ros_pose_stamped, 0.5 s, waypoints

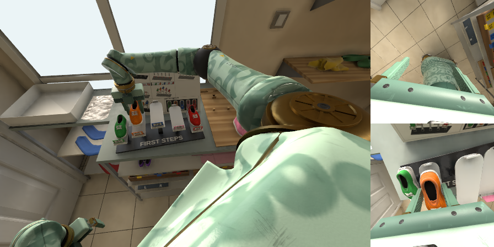R 551 -250 989, 0 0 -100, -62 -79 0, 46. L 376 166 768, 0 0 -100, 0 -100 0, 110. Base. Head -50 49. Camera 103 -59 1410, 42 -50 -76, -76 -65 0
right_pose: {position: {x: 0.5513, y: -0.2504, z: 0.9888}, orientation: {x: 0.945, y: -0.327, z: 0.002, w: 0.001}}
right_gripper: {position: 0.0460}
left_pose: {position: {x: 0.3764, y: 0.1663, z: 0.7682}, orientation: {x: 1.000, y: 0.000, z: 0.001, w: 0.000}}
left_gripper: {position: 0.1100}
base: {forward: 0.0000, left: 0.0000, turn_left: 0.000}
head: {pan: -0.866, tilt: 0.857}

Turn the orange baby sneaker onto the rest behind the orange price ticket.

right_pose: {position: {x: 0.5539, y: -0.2535, z: 0.9608}, orientation: {x: 0.941, y: -0.338, z: -0.001, w: 0.004}}
right_gripper: {position: 0.0362}
left_pose: {position: {x: 0.3763, y: 0.1663, z: 0.7689}, orientation: {x: 1.000, y: 0.000, z: 0.000, w: 0.000}}
base: {forward: 0.0002, left: 0.0005, turn_left: 0.000}
